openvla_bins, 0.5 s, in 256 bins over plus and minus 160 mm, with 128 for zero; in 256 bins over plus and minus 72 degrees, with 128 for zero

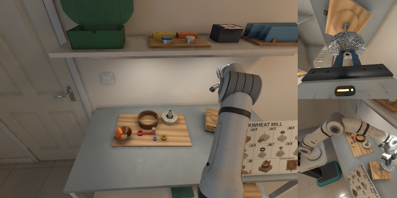R 519 -5 870, 48 63 62, -22 -59 77, 26. Base. Camera 784, 0 -79 -61

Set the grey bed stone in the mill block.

127 156 150 128 128 128 0 128 128 128
